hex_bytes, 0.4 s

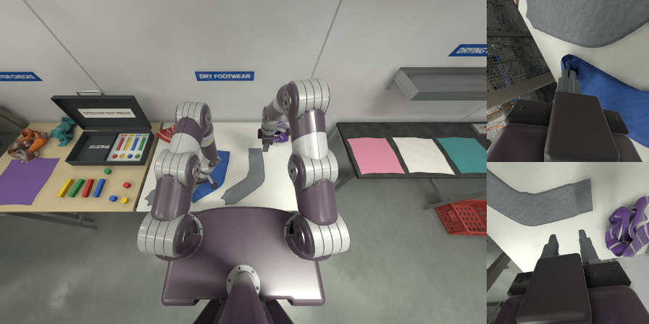R 114 691 494, 0 100 0, 4 0 100, 42. L -267 792 288, -55 73 -40, 59 68 44, 3. Base. Head 0 60. Camera 1691, 0 87 50, 100 0 0

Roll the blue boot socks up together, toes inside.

8008008008008008008DE7FF8F17EA9C6809816F17800800800800800
